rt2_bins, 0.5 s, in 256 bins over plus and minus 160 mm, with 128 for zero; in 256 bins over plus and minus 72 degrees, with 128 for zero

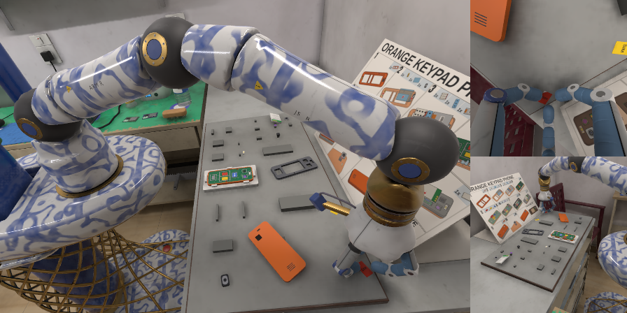R 582 -348 20, 0 0 -100, 97 24 0, 23, tips 0 -20 133, 17 10 132, -17 10 133. Base. Camera 373 -513 453, 8 77 -63, 97 -21 -12

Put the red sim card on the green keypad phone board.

0 130 123 126 128 128 129 213 128 128 128 128 128 128 128 128 128 128 128 128
